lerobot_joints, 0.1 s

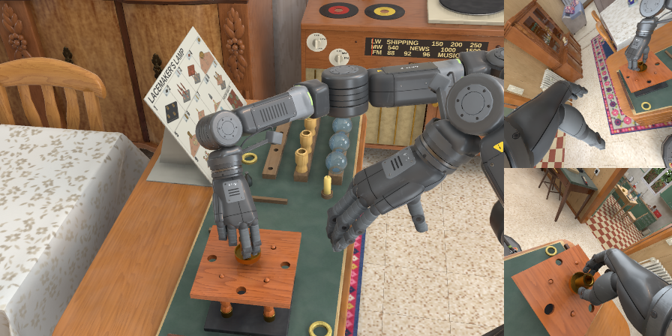R joints 87 6 -77 40 112 -82 -69, 567 16 194, 0 0 -100, -20 98 0, 30, tips 15 24 124, 23 70 125, 6 69 125, -10 41 66, -21 40 59. L joints 116 59 -68 117 90 -104 57, 380 246 432, 0 0 -100, -100 0 0, 96, tips 15 12 123, 21 -106 124, 4 -106 125, -13 -107 122, -28 -104 102. Torso joints 366. Base. Camera 545 818 994, 0 -79 -61, -100 4 -6
{"right_j1.pos": 86.9, "right_j2.pos": 5.6, "right_j3.pos": -76.6, "right_j4.pos": 40.4, "right_j5.pos": 111.9, "right_j6.pos": -81.7, "right_j7.pos": -68.5, "right_grip.pos": 32, "right_thumb_x.pos": 14.9, "right_thumb_y.pos": 24.3, "right_thumb_z.pos": 124.4, "right_index_x.pos": 23.3, "right_index_y.pos": 70.2, "right_index_z.pos": 125.0, "right_middle_x.pos": 5.8, "right_middle_y.pos": 69.2, "right_middle_z.pos": 125.2, "right_ring_x.pos": -9.8, "right_ring_y.pos": 40.7, "right_ring_z.pos": 66.2, "right_little_x.pos": -20.9, "right_little_y.pos": 39.6, "right_little_z.pos": 59.3, "left_j1.pos": 115.8, "left_j2.pos": 59.0, "left_j3.pos": -67.7, "left_j4.pos": 117.0, "left_j5.pos": 90.2, "left_j6.pos": -103.7, "left_j7.pos": 56.9, "left_grip.pos": 100, "left_thumb_x.pos": 15.1, "left_thumb_y.pos": 12.0, "left_thumb_z.pos": 123.1, "left_index_x.pos": 21.1, "left_index_y.pos": -105.7, "left_index_z.pos": 124.2, "left_middle_x.pos": 4.0, "left_middle_y.pos": -106.2, "left_middle_z.pos": 125.3, "left_ring_x.pos": -12.5, "left_ring_y.pos": -106.9, "left_ring_z.pos": 121.5, "left_little_x.pos": -28.1, "left_little_y.pos": -104.4, "left_little_z.pos": 102.2, "t1.pos": 366.3, "forward.pos": 0.0, "left.pos": 0.0, "turn_left.pos": 0.0}

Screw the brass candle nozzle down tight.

{"right_j1.pos": 86.9, "right_j2.pos": 5.6, "right_j3.pos": -76.6, "right_j4.pos": 40.5, "right_j5.pos": 111.9, "right_j6.pos": -81.7, "right_j7.pos": -68.5, "right_grip.pos": 23, "right_thumb_x.pos": 14.9, "right_thumb_y.pos": 29.3, "right_thumb_z.pos": 124.4, "right_index_x.pos": 23.3, "right_index_y.pos": 66.4, "right_index_z.pos": 125.0, "right_middle_x.pos": 5.8, "right_middle_y.pos": 65.1, "right_middle_z.pos": 125.2, "right_ring_x.pos": -9.9, "right_ring_y.pos": 40.7, "right_ring_z.pos": 66.2, "right_little_x.pos": -20.7, "right_little_y.pos": 39.6, "right_little_z.pos": 59.5, "left_j1.pos": 115.8, "left_j2.pos": 59.0, "left_j3.pos": -67.7, "left_j4.pos": 117.0, "left_j5.pos": 90.2, "left_j6.pos": -103.7, "left_j7.pos": 56.9, "left_grip.pos": 100, "left_thumb_x.pos": 15.1, "left_thumb_y.pos": 12.0, "left_thumb_z.pos": 123.1, "left_index_x.pos": 21.1, "left_index_y.pos": -105.7, "left_index_z.pos": 124.2, "left_middle_x.pos": 4.0, "left_middle_y.pos": -106.2, "left_middle_z.pos": 125.3, "left_ring_x.pos": -12.5, "left_ring_y.pos": -106.9, "left_ring_z.pos": 121.5, "left_little_x.pos": -28.1, "left_little_y.pos": -104.4, "left_little_z.pos": 102.2, "t1.pos": 366.3, "forward.pos": 0.0, "left.pos": -0.1, "turn_left.pos": 0.0}
